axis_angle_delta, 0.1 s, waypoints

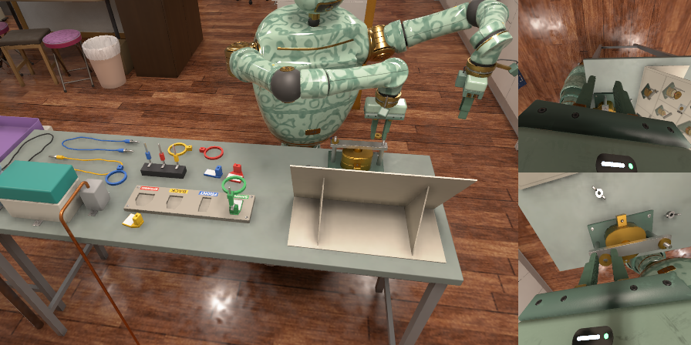R 397 132 155, -1 -1 -100, -32 -95 2, 23. L 454 348 245, 0 1 -100, 83 -56 -1, 33. Base. Camera 1248 -367 855, -73 10 -67, 18 98 -4

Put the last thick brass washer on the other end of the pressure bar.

right position: -0.1 2.6 -0.7; rotation: 0.47 -0.88 -0.07 0.8; gripper: 0.0
left position: 0.0 0.0 0.0; rotation: -0.70 -0.48 -0.53 0.5
base: 0.0 0.0 0.0
